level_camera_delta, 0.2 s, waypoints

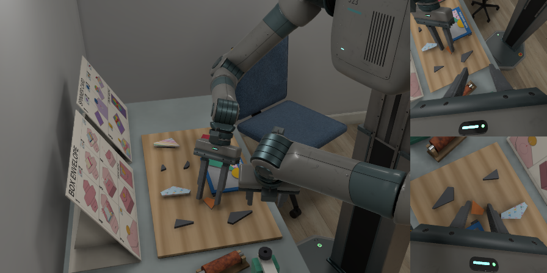R 1 825 952, -19 89 -40, -90 0 43, 47. L 138 686 780, 5 86 50, 99 0 -11, 61. Camera 862, -1 54 84, 100 1 0

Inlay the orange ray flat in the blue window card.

R500508501500500500500 L500500500500500500500
